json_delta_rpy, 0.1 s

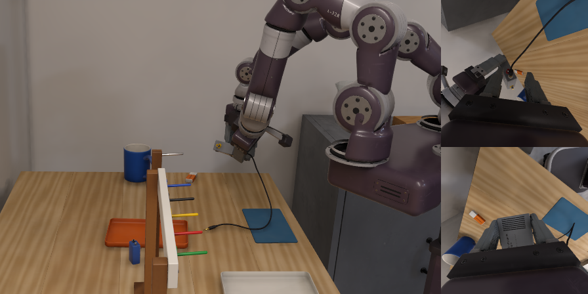R 498 88 133, 5 0 -100, -99 -10 -5, 66. L 407 162 173, 55 -44 -71, -7 82 -57, 47. Camera -565 1201 652, 68 -66 -32, -68 -73 6

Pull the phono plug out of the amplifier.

{"right": {"grip": 0.60}, "left": {"position": {"x": 3.7, "y": -4.2, "z": -2.6}, "rotation": {"roll": -0.8, "pitch": 1.1, "yaw": 0.8}, "grip": 0.41}}
